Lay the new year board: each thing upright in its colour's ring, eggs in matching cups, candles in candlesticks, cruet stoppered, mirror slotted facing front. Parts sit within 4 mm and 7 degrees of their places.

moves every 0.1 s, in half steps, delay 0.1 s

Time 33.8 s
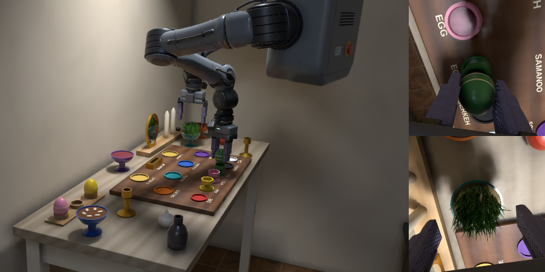C517 R496637717500600500595500469094e559527717 L525645631500600500424500565041e473544589

R500558500 L500512500
R500556500
R500544500
R500528500
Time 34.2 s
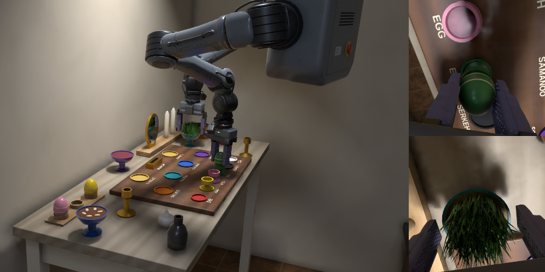C517 R496648717500600500595500469094e556535714 L525646631500600500424500565041e473545589

R500512500
R500504500 L500500500
hold
hold
R500500500500500500495 L500500500500500500516
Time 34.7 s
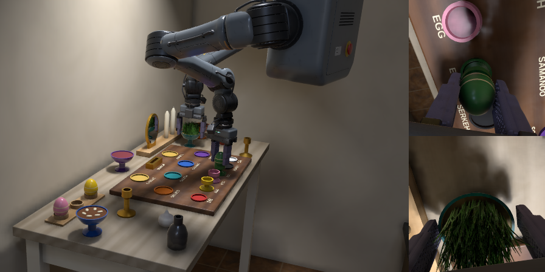C517 R496650717500600500595500469094e556536714 L525646631500600500424500565041e473545589

hold
hold
hold
hold
R500498500500500500495
